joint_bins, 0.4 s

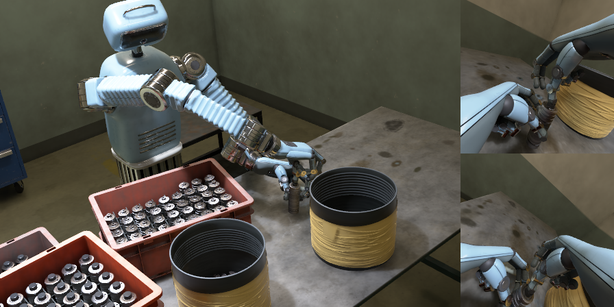R joints 119 12 -143 46 -145 -40 -81, 653 169 918, 0 -2 -100, 28 96 -2, 35, tips 15 64 127, 26 115 127, 7 115 128, -9 63 71, -21 61 63. L joints 34 28 -34 110 -22 -84 132, 638 147 855, 71 -46 -53, -51 -86 8, 28, tips 16 -62 127, 26 -106 128, 7 -106 128, -10 -64 58, -22 -63 51. Torso joints 318. Camera 1717 -819 1793, -72 50 -47, 61 79 -10

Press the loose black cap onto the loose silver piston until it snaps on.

133 130 128 132 128 127 129 127 129 125 128 128 128 128 128 128 128 128 128 128 128 128 128 128 128 128 128 128 128 128 122 128 142 129 130 111 128 128 111 128 128 128 130 128 129 131 128
